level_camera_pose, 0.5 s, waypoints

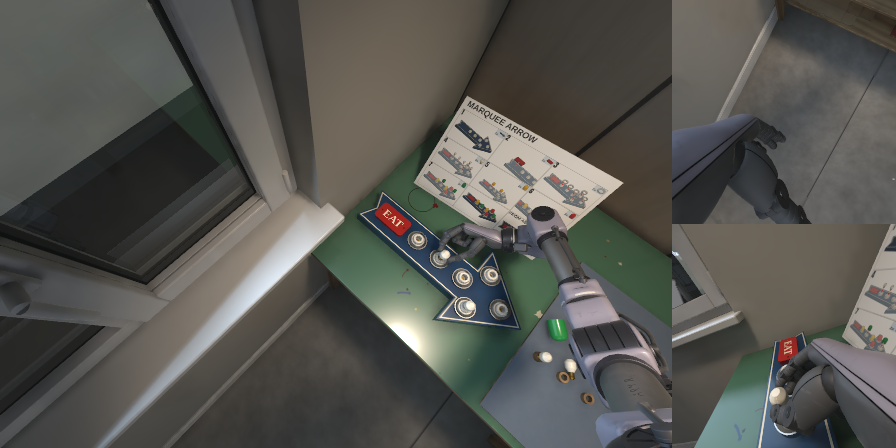R 301 834 241, -69 57 -45, -51 7 86, 20, tips 14 29 124, 22 63 126, 5 64 125, -12 43 56, -28 41 51. L -159 1073 -440, 30 61 -73, 20 -79 -58, 96, tips 15 12 123, 26 -105 124, 5 -106 125, -16 -106 122, -40 -102 103. Base. Camera 1733, 0 93 36, 100 0 0
R575709310431557455449507586020t500500500i500500500m500500500r500500500l500500500 L460768140530561427520421442096t500500500i500500500m500500500r500500500l500500500 B500500500

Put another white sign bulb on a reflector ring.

R575709310431557455449507586033t501493500i501510499m500508500r500499503l500499502 L460768140530561426519421442096
